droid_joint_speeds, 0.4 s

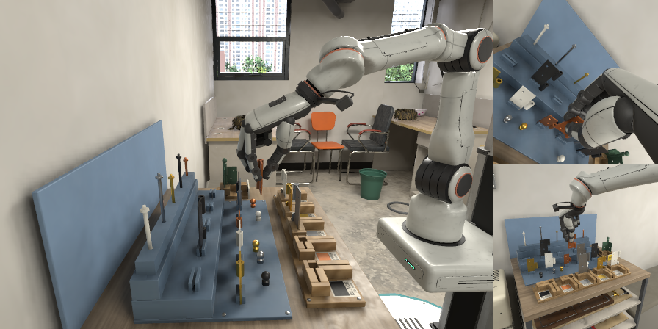R joints -23 -3 104 -47 53 22, 618 147 145, 11 -18 -98, 99 1 11, 0, tips 22 56 176, 34 74 178, 10 75 177, -14 61 79, -31 60 72. Torso joints 350. Base. Camera 675 801 359, -3 -96 -29, -100 4 0

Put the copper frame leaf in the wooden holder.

[-0.48, -0.23, 0.40, -0.38, 0.18, 0.59, 1.00, 0.000, 0.000, 0.000, 0.000, 0.000, 0.000, 0.000, 0.000, 0.000, 0.000, 0.000, 0.000, 0.000, 0.000, 0.000, 0.000, 0.000, 0.000, 0.000]
